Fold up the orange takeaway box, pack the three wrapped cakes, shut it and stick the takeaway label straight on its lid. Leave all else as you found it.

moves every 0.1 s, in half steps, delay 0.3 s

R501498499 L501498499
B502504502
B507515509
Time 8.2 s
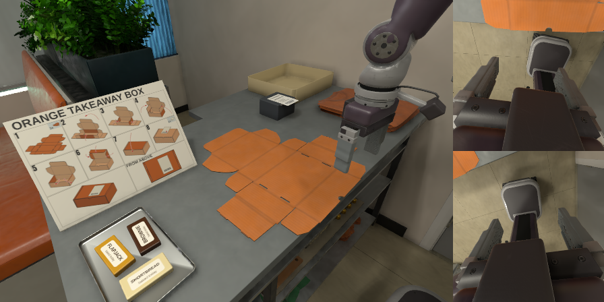C534 R646555397500600501584500554094e682446365 L564579351501600499585500553094e589461327

B512528517
B517540524
B521549529
B523552532
B522551531
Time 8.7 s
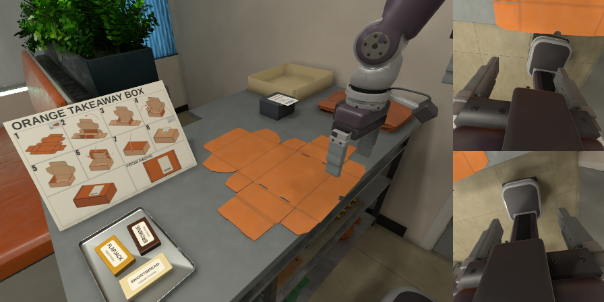C534 R636554396499600501583500556094e674446364 L555578346500600499583500556094e582461324

B520547528
B516536522
B510523514
hold
hold
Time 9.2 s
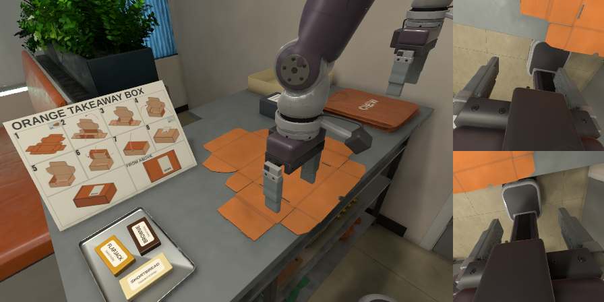C534 R597554386500600501576499565094e640446360 L521579328501600499576499565094e553461309

hold
hold
hold
hold
hold
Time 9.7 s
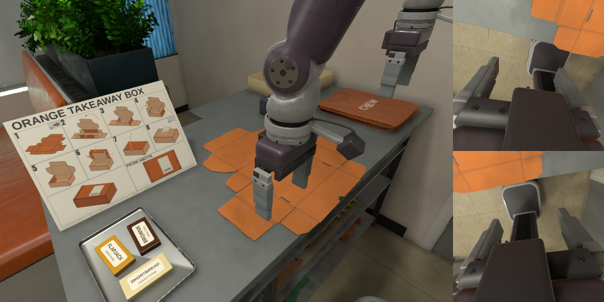C534 R593554385499600501575500566094e633446358 L519578326501600499575500566094e547461306

hold
R503502503500500500460 L506500503500502500500
R491520520499500501460 L507512518500516500500
R477540537499500501460 L510524538503530500500
R471550545499500501500 L511530548503536500500
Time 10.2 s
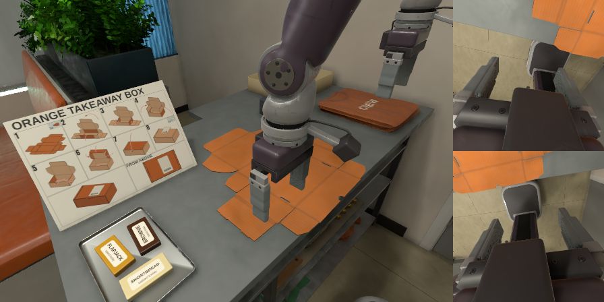C534 R592554385500600501575500566094e632446358 L518579325501600499575500566094e547461306

R471552548500500503500 L512532550503538500500
R473552546500500503500 L511530548503540500500
R474552545500500503500 L514530545504540499500
R474550545500500503500 L515530547504538499500
R473550546500500503500 L514530548506538500500
